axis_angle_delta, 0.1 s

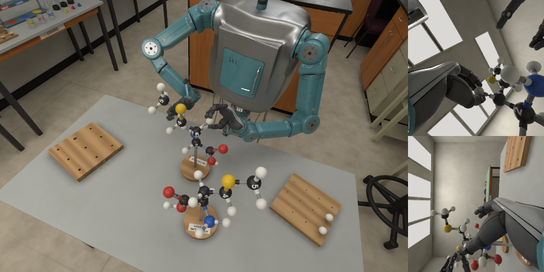R 452 -74 205, 42 67 62, 91 -32 -28, 88, tips 15 -4 125, 24 98 126, 6 98 125. L 482 81 259, 96 -17 24, 29 46 -84, 19, tips 15 -30 124, 24 -63 125, 6 -64 125. Base. Camera 918 338 779, -54 -35 -77, -59 81 5

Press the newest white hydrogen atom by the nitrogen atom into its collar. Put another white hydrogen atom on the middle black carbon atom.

right rotation: 0.69 0.69 -0.22 0.1; thumb: 0.0 0.1 0.0; index: 0.1 0.0 0.0; middle: 0.0 0.0 0.0
left position: 0.3 -0.1 -0.1; gripper: 0.4; thumb: 0.1 -0.8 -0.2; index: -0.1 0.4 -0.1; middle: 0.0 0.3 -0.1
base: 0.0 0.0 0.0
